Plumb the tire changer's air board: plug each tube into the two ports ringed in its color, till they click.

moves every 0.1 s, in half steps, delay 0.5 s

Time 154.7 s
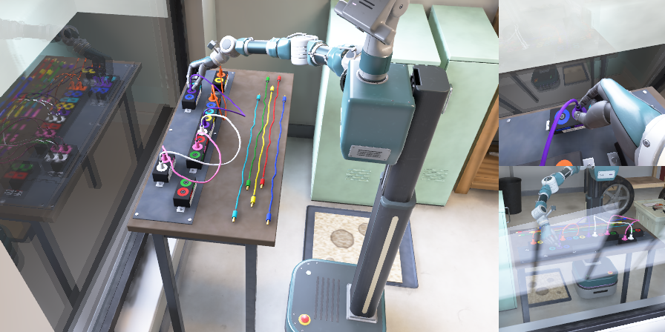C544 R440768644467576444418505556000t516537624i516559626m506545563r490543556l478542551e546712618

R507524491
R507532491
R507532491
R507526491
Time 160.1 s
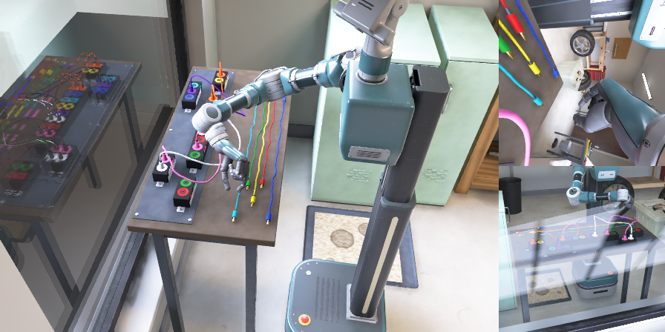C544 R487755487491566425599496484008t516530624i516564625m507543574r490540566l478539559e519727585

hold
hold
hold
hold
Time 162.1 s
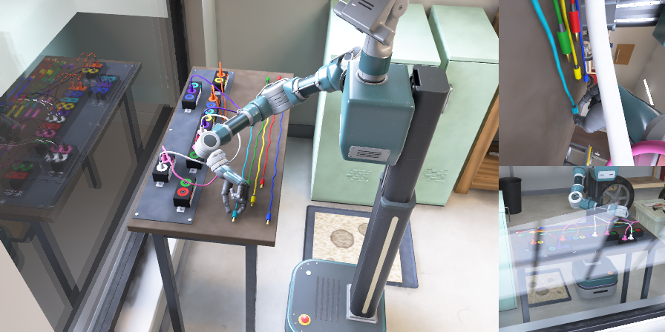C544 R487779488492565425599497487008t516530624i516564625m507543574r490540566l478539559e523736580

Rt503516495i503485495m500500497r500500497l501500497
Rt503518494i503481494m500500497r500500497
Rt502509497i502486496m500500497r500500497l501500497
Rt501504499i502491497m500500497r500500497
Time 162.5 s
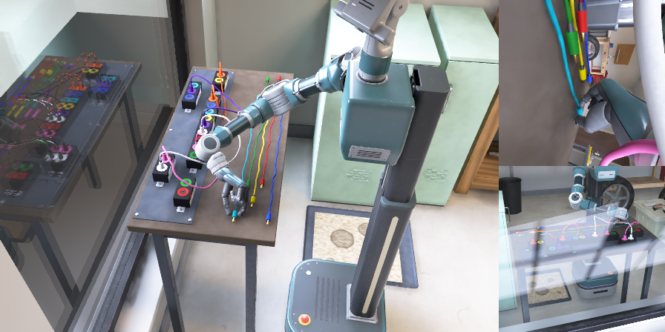C544 R487781488492565424599498487008t514531624i515564625m507543574r490540566l478539559e524737579

Rt501506499i502489497m500500497r500500497l500500498
Rt502513495i503482493m500500497r500500497l500500498
Rt503517493i504479491m500500497l500500498
Rt503518493i504477491m500500497r500501498l500501498
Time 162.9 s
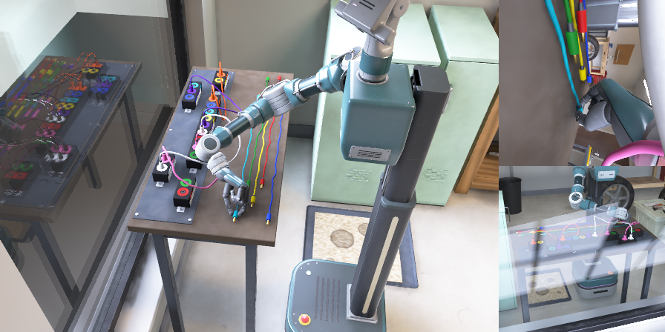C544 R487781488492565424599497487000t515538622i515562624m507543571r490540563l479539557e524737579

Rm500500497
Rm500501498r500501498l500501499
Rm500501498r499501499l500501499
hold
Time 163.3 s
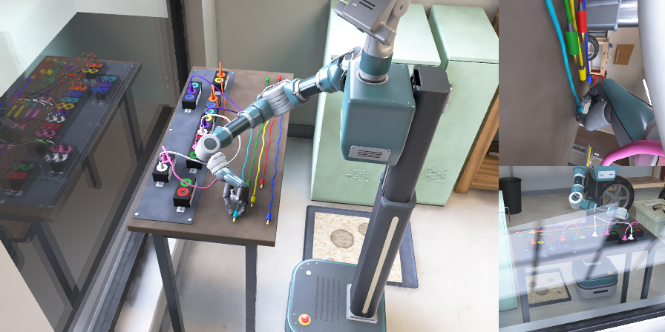C544 R487781488492565424599497487000t515538623i515562625m507544567r490540560l479539554e524737579

R500500498r500501499l500501499
R502488498500500500500
R502462498502502500500e493482515
R504430498504506500500t502515494i504481493r499502499e490472525
R504400496512522499500t501508497i502489496m500501500e492460539
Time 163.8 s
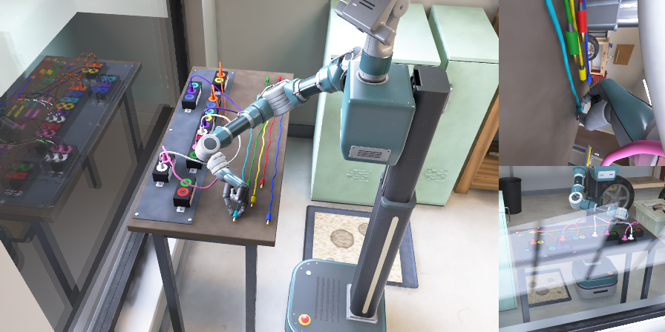C544 R487781488492565424599497487000t515539622i515561625m507545563r490541557l478541551e524737579

R506380495520538496500t500505498i500491497e490450545
R506370495525548494500t501506498e486438546
R506372499527550489500i501492498e479432536
R501382510525552486500t501509497i501491497e479428532
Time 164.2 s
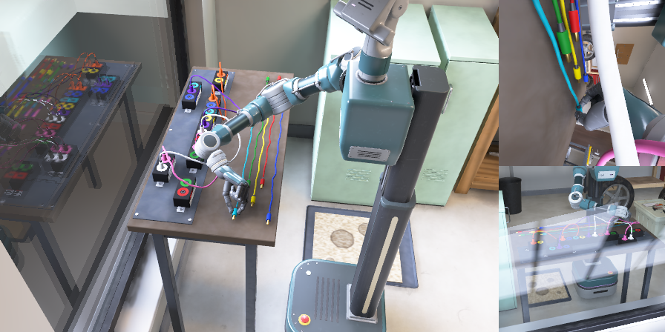C544 R487776488492566425599497486000t515538623i516560625m507545563r490542556l478542551e523736580

R496396524525552484500t502512496i502489496e483426534
R489428551522552482500t501509497i501491497e502436542
R483460576522552480500t501508498i501493498
R479484590520552478500
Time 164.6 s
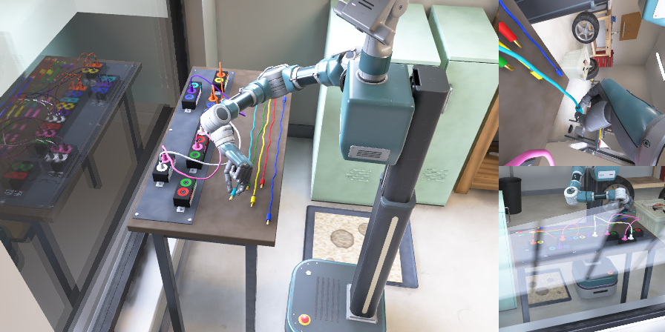C544 R487753488476576440592498461002t515536623i516560624m507545562r489543555l478542551e521726589

R477494591518550476500i501492498
R476498589516550474500
R474500587514552475500
R474498589511552473500t501509498i502490497
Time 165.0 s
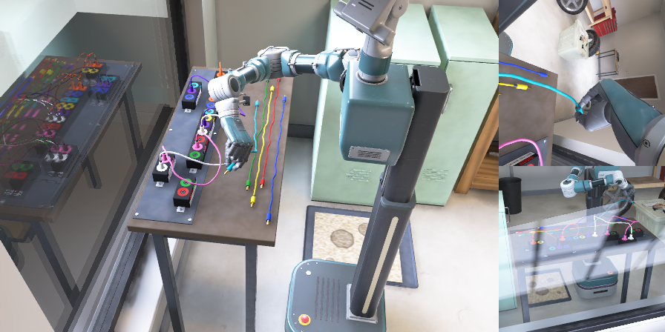C544 R485735497468588464572498430002t515536623i516560624m507545562r489543555l478542551e518712596

R476498589509550473500e536474537
R476498589507550471500
R476498589505550471500
R474498589501550470500
